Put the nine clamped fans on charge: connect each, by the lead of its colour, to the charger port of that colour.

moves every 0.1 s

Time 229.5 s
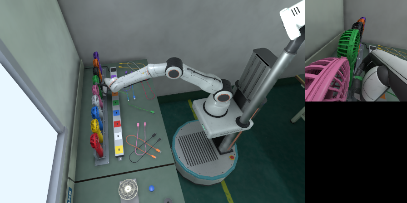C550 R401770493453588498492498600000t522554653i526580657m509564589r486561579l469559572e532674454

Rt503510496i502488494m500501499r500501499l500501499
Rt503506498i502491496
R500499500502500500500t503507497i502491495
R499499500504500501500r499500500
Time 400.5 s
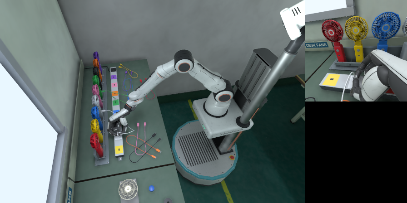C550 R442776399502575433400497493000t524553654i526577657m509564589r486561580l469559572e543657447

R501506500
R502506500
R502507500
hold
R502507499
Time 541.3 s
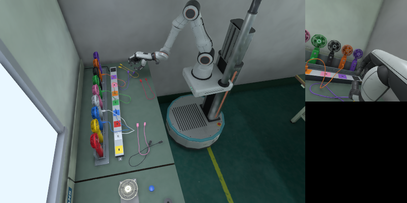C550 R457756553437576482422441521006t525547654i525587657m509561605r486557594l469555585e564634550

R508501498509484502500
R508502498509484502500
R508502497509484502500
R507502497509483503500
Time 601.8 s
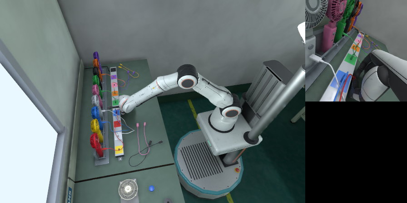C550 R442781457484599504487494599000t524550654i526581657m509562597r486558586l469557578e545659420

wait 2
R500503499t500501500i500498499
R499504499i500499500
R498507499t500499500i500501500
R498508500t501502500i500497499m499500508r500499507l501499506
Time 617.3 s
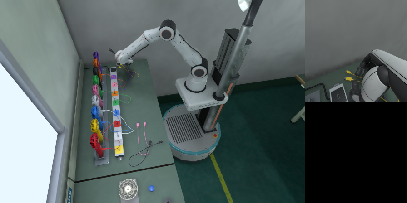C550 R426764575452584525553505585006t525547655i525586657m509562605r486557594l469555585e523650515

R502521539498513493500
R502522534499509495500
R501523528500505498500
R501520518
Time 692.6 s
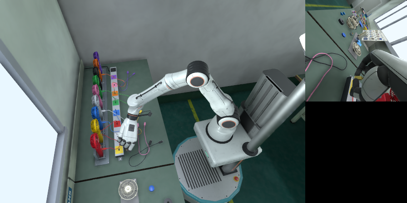C550 R459768377462592487511490401000t524553654i527581656m509565589r486561579l468559572e553644407

R498514497508490499500
R497517497505494499500
R497517498502497498500
R498510498t501509496i501491496
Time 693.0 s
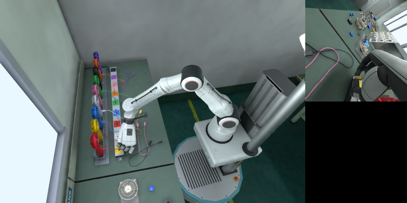C550 R458775376465593489520496402000t524553654i527581656m509565589r486561579l468559572e547648405

Rt501508497i500492497
R501499500t501505498i500495498r500501500
hold
hold
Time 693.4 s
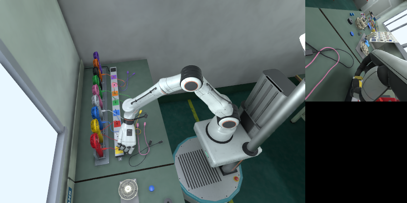C550 R458776376465593489519496402000t524553654i526582657m509565589r486562579l468559572e547649405

hold
hold
hold
hold
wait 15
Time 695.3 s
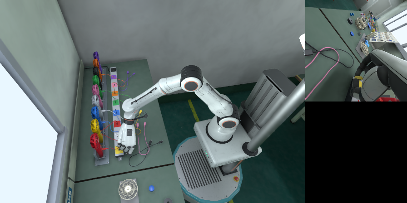C550 R458776376465593489519496402000t524553654i526582657m509565589r486562579l468559572e547649405

hold
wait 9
R499513499
R497526499t501504499i501496498m500499501r500499501l501500501
R498522499
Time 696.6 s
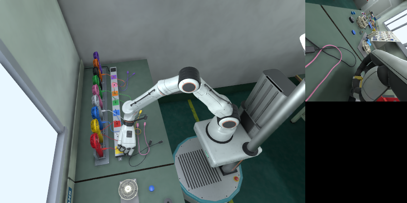C550 R457782375466593489519496402000t524553654i526582657m509564589r486561579l468559572e543652406

R500509500
R500500501i501495498
R499499501t500503499i500497499m500500501r500500501l501499501
Rm500499503r500499502l501499503
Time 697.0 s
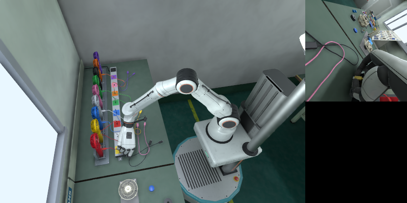C550 R456785376465593489519496402000t524553655i526582657m509564590r486561580l469559573e542654406

R500501500m500499504r500499503l501499503
Rm500499504r500499503l501499503
R500500500
hold
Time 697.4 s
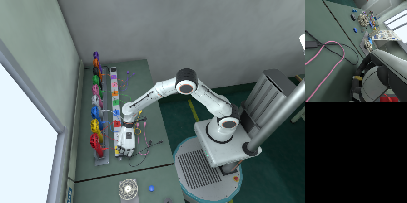C550 R456785376465593489519496402000t524553655i525582657m509562594r486560584l470558576e542654406

Rt501504498i501496498
Rr500500499
Rt501505498i501495498m500501498r500500498l500501499
Ri501495498l500501498
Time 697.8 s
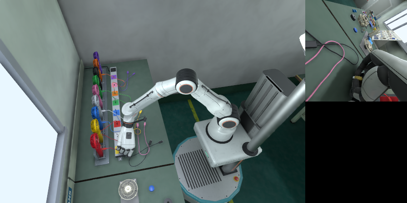C550 R456785376465593489519496402000t524553655i526582657m509563594r486560583l469558576e542654406

Rt500503499i500497498m500500501r500499501l501500501
Rt500499499i500500499m500498506r500497505l501497504
Rt500497500i500502500m500499505r500498510l500499504
Rt500497500i500502500m500497507l500499503
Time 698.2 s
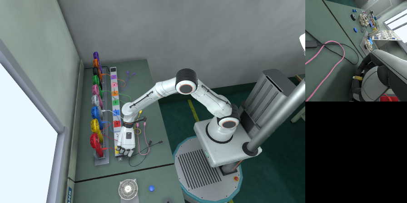C550 R456785376465593489519496402000t524551654i526583657m509561598r486557590l469556579e542654406

Rt500497500m500498505l500500502
Rt500498500m500499504r500500502l500500502
R500497500499500502500t500499500m500501502l500500502
R498495500499500504500i499501500m499502502l500500502
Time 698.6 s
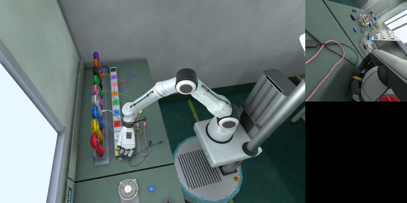C550 R455784376464592488519495402003t524548654i526584657m509560603r486557594l469556582e542654406

R497495500499500505500t500501500l501500502
R498496499499500504500i500499500m500502502l501500502
R499497500500500503500i500499500
Rm500501501l500499501
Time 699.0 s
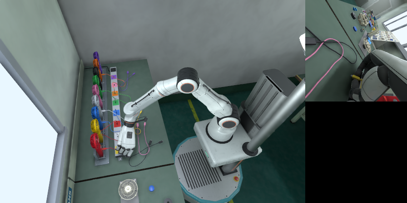C550 R454783375459590488519496402003t525549654i525585657m509562605r486557594l470556584e543653406

hold
Rt499502500i501497500
Rt499504500i501495500
Ri501494500
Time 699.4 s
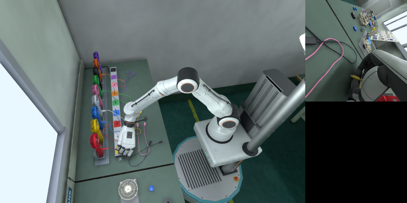C550 R454783376459590488519496402001t526550655i526582657m509562605r486557594l470555584e543653406

Rt499503499i500497498
Rt499509496i501491495m500500496r500501497l501501497
Rt500515493i502486492r500500496l501501496
Rt501516492i503486493m500500495r500500496
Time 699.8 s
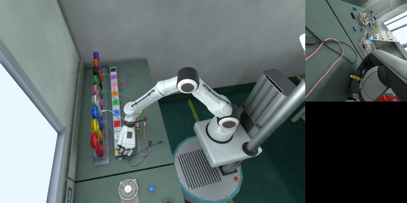C550 R454783376459590488519496402000t525551655i526579656m509562602r486557591l470556581e543653406

R501499499m500500495r500500496l501501496
Rr499500496
Rm500500496r499500496l501501497
Rm500500496r500501496l500501497
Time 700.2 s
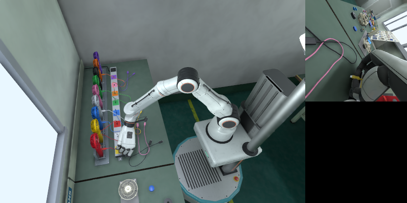C550 R454783375459590488519496402000t525552654i528579656m509562597r486557586l470557578e543652406

hold
Rm500500496r500501496l500501497
R502499500m500500496r499501496l500501497
R503496500
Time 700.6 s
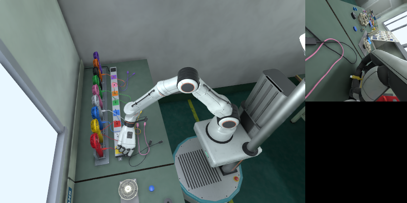C550 R454783375459590488519496402000t525552654i528579656m509562591r486558581l469559573e543652406

R505492500m500502498r500502498l500501498
R507486501t502513494i501489494m500502498
R508480502t502509497i500493497r500502499
R508474503498502501500t501507498i499495498r499502499
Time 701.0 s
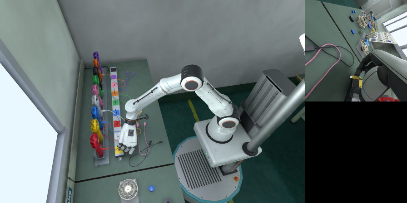C550 R457776376458590488519496402000t524552655i527580656m509564589r486560580l469560572e547648406

R508471504497505502500t501507497
R506475505494509502500i501494497
R504481504490513501500t502509496i502492496
R503487503489515500500t502510495i502491495
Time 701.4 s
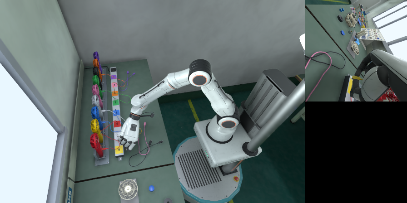C550 R459767377455588486506487401000t524552655i526580656m509564589r486561579l469560572e556642407

R502489503489515500500t502512495i502490495
R502490503489516500500t503513494i502489494
R502490503489516500500t503514493i502487493
R503491503489515500500t503515493
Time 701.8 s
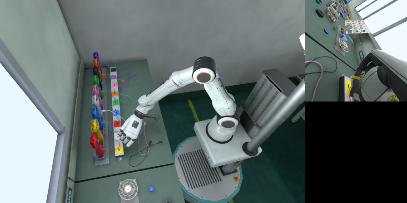C550 R459762379451585482479469407000t524552654i526580656m509564589r486561579l469560572e560639408

R502491503490515500500
R502491503491516501500
R502490503491516501500
R502490503491516501500
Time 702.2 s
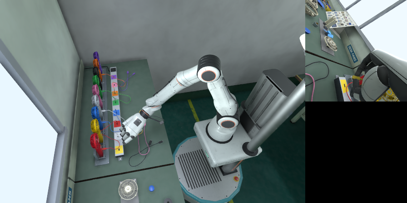C550 R459758380447583483458456421000t524552654i526580656m509564589r486561579l469560572e565636408

R501489503491516501500
R501489503491516501500
R500489503491517501500
R499489503492517501500
